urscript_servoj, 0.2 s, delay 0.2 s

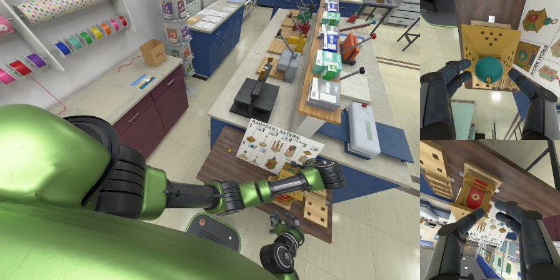R joints -40 -53 138 -66 -73 -54, 300 -231 204, 63 6 -77, -42 86 -28, 17, tips 0 -18 146, 12 16 147, -12 17 147. L joints -55 34 76 -31 -84 -129, 482 -263 252, 0 -3 -100, 100 -1 0, 64, tips 0 41 145, 12 -41 147, -12 -40 147. Torso joints 741. Base. Camera 95 27 934, 50 24 -83, 43 -90 0
servoj([-0.6901, -0.9165, 2.4016, -1.1512, -1.2783, -0.9363]) # right
rq_move(220) # right
set_thumb([0.000, -0.018, 0.146]) # right
set_index([0.012, 0.016, 0.147]) # right
set_middle([-0.012, 0.017, 0.147]) # right
servoj([-0.9601, 0.6003, 1.3190, -0.5339, -1.4606, -2.2456]) # left
rq_move(126) # left
set_thumb([0.000, 0.041, 0.145]) # left
set_index([0.012, -0.041, 0.147]) # left
set_middle([-0.012, -0.040, 0.147]) # left
set_torso([0.741])
set_base([0.000, 0.000, 0.0000])

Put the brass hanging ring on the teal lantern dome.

servoj([-0.9598, 0.6183, 1.3558, -0.5313, -1.5075, -2.2738]) # left
rq_move(121) # left
set_thumb([0.000, 0.042, 0.145]) # left
set_middle([-0.012, -0.041, 0.147]) # left
set_base([0.000, 0.000, -0.0001])
